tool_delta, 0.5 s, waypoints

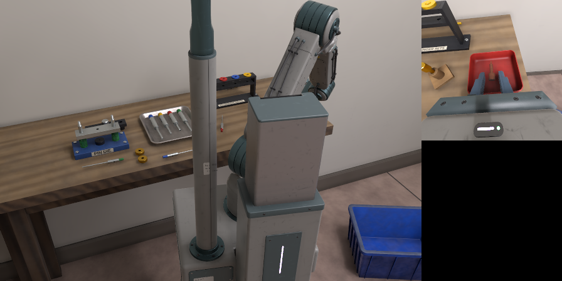R 293 784 1420, -29 65 70, 93 0 37, 30. Base. Camera 808, -1 56 83, 100 1 0

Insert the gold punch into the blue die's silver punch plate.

R582462436529461463500 B500500500
